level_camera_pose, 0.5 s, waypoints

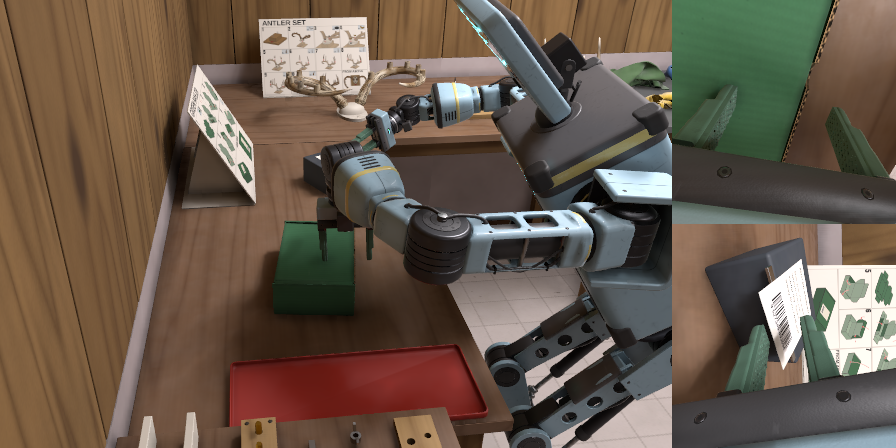R 62 705 1706, -75 35 -56, -28 -94 -20, 29. L 28 703 1137, 5 100 0, 100 -5 -2, 80. Base. Camera 791, 0 49 87, 100 -1 0
R515676677425535444472406480029 L507676534505600500600495498080 B500500500

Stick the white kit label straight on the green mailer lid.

R515675676425535444472406480000 L507673534506600500600494498080
